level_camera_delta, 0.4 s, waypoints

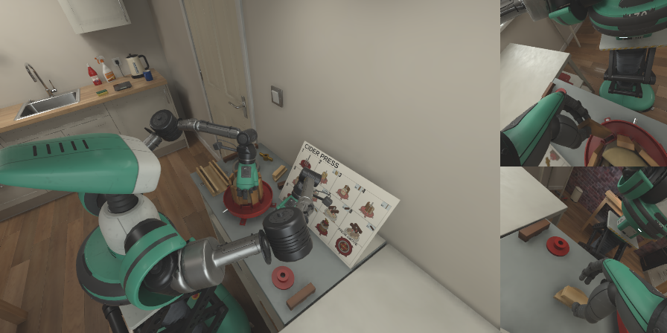R 67 756 515, 0 100 0, -84 0 -54, 44, tips 15 18 124, 24 76 125, 6 76 125, -10 40 66, -21 39 59. L -99 625 603, -11 95 29, 5 -28 96, 6, tips 14 -36 124, 23 -57 125, 5 -56 125, -10 -43 56, -22 -42 51. Base. Camera 831, -7 64 76, 99 11 0

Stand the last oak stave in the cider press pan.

R499500501t500500500i500500500m500500500r500500499l500500500 L502515510502503500494t502481492i498509497m500510495r500500500l500500500 B500500500
